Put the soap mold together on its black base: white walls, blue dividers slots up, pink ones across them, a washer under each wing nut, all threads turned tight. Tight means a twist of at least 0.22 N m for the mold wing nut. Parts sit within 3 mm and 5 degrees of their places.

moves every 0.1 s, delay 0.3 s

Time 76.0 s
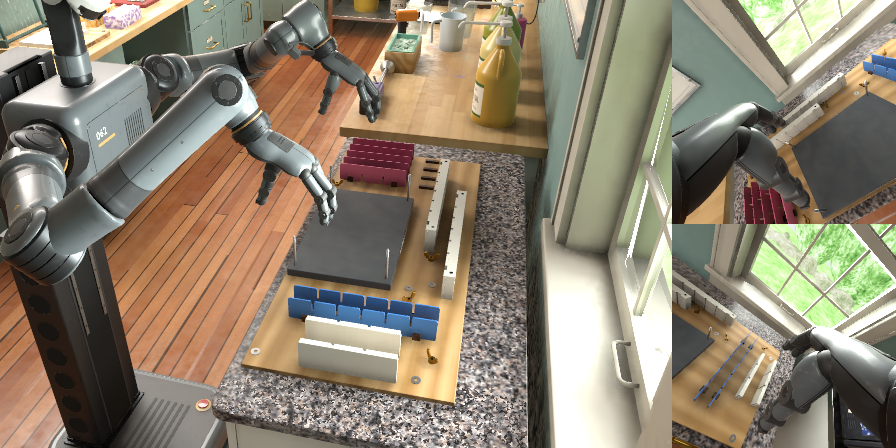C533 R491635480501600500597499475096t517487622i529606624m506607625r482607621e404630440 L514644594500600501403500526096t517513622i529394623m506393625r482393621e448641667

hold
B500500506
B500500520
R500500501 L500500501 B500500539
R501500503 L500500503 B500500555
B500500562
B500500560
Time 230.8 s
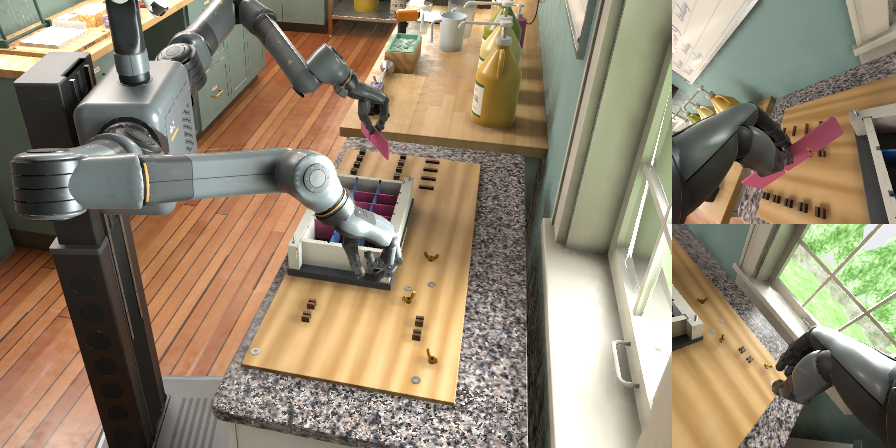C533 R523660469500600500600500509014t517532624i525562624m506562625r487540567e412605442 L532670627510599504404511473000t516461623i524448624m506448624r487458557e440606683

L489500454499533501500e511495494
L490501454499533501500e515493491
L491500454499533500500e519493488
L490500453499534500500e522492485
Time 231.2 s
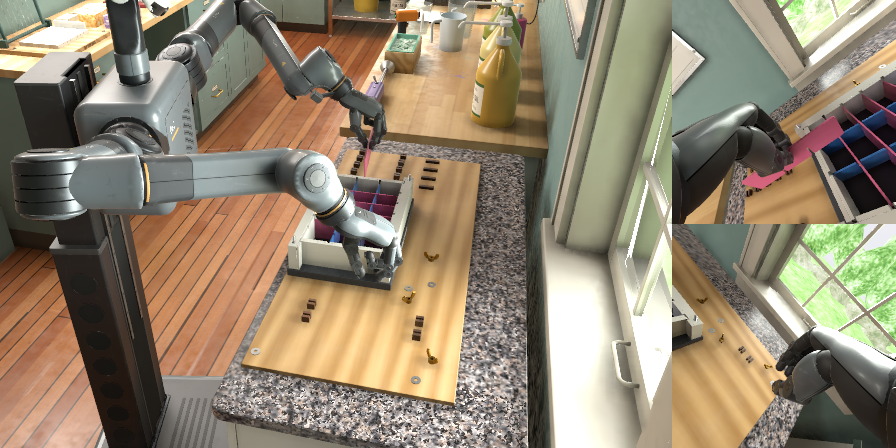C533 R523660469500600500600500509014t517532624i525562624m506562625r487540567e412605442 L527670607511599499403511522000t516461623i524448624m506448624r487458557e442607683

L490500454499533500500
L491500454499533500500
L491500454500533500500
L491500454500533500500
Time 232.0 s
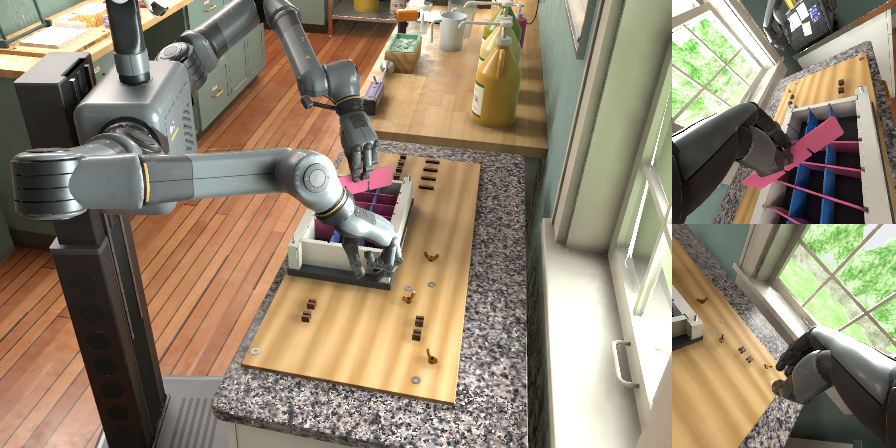C533 R523660469500600500600500509014t517532624i525562624m506562625r487540567e412605442 L519670567505599491465510593000t516461623i524448624m506448624r487458557e463601667

L492513469499523500500e523522469
L495517484499512500500
L498513496
hold
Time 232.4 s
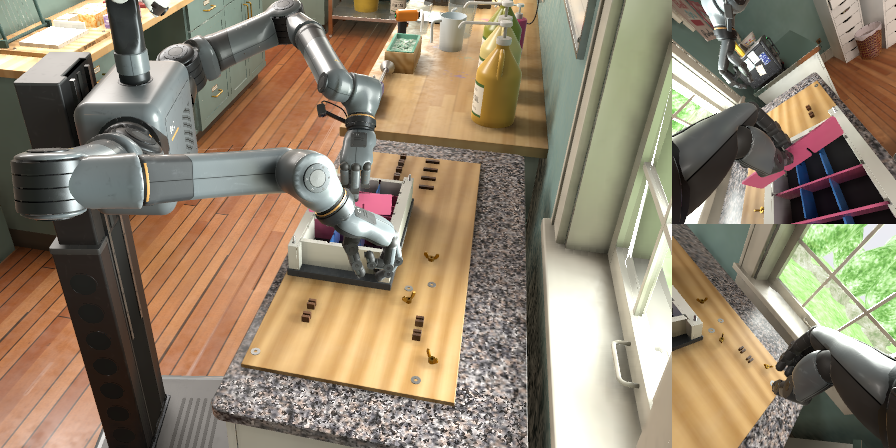C533 R523660469500600500600500509014t517532624i525562624m506562625r487540567e412605442 L515672548499599489512511599000t516461623i524448624m506448624r486458557e478612652

hold
hold
hold
hold
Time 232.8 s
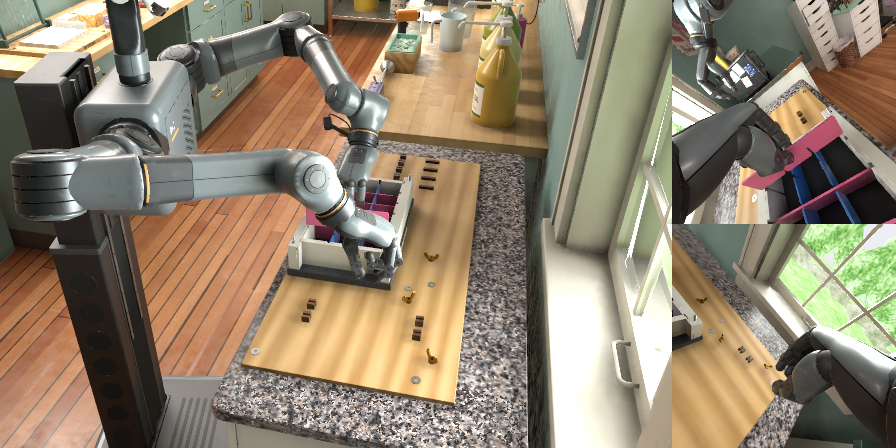C533 R523660469500600500600500509014t517532624i525562624m506562625r487540567e412605442 L514677543497599489522512597000t517461623i524448625m506448624r486457556e482616648

L500500500
hold
hold
hold
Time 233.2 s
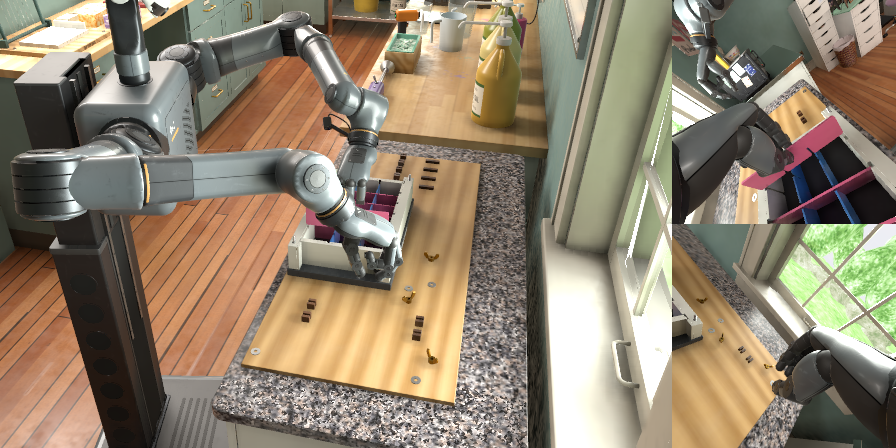C533 R523660469500600500600500509014t517532624i525562624m506562625r487540567e412605442 L514677543498599489522511597000t517461623i524448625m506448624r486457556e482616648

L501502500502503500500
L501503499504506500500
L500502499
hold
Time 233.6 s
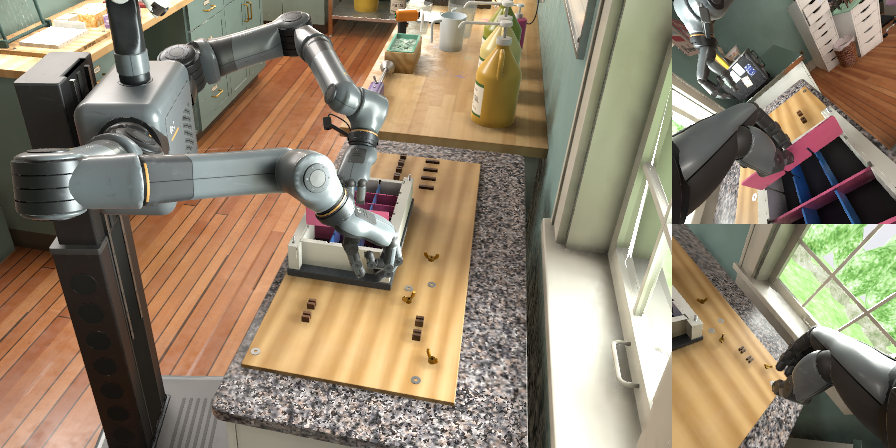C533 R523660469500600500600500509014t517532624i525562624m506562625r487540567e412605442 L514677543498599489522512597000t517461623i524448625m506448624r486457556e482616648

hold
hold
hold
hold
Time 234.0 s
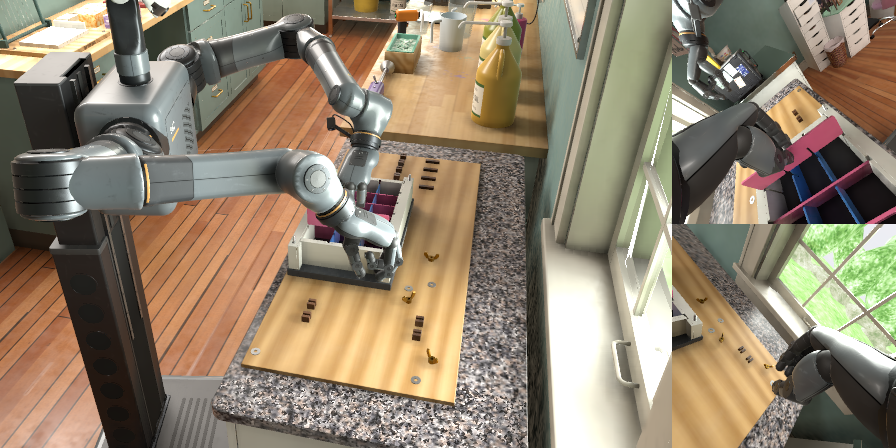C533 R523660469500600500600500509014t517532624i525562624m506562625r487540567e412605442 L514678543497600492527508596000t517461623i524448625m506448624r486457556e483617645

hold
L500501500
hold
L500502500
L500503500
